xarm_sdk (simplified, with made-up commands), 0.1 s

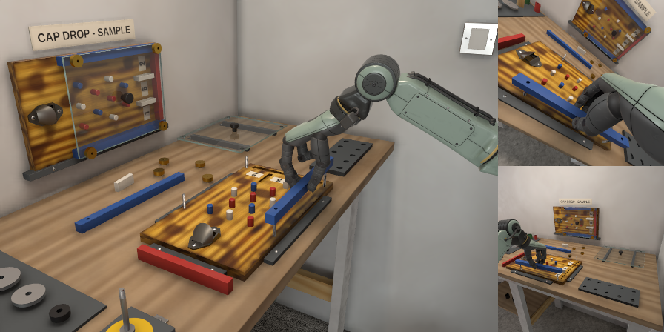R 346 314 83, 1 0 -100, 78 62 0, 15, tips 19 39 149, 31 72 150, 8 73 149, -14 51 67. Base. Camera -375 684 455, 87 -30 -39, -32 -95 0
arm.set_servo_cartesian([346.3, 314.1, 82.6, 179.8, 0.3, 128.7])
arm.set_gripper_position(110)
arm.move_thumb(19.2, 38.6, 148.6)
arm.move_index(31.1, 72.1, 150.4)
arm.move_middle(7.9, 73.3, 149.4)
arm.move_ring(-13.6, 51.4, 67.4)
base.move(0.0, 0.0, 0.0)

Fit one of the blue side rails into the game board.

arm.set_servo_cartesian([346.0, 315.2, 78.1, 179.9, -0.1, 128.8])
arm.set_gripper_position(3)
arm.move_thumb(20.7, 54.2, 143.9)
arm.move_index(29.7, 63.6, 147.9)
arm.move_middle(7.4, 66.6, 146.7)
arm.move_ring(-13.6, 50.6, 68.0)
base.move(0.1, 0.0, 0.0)
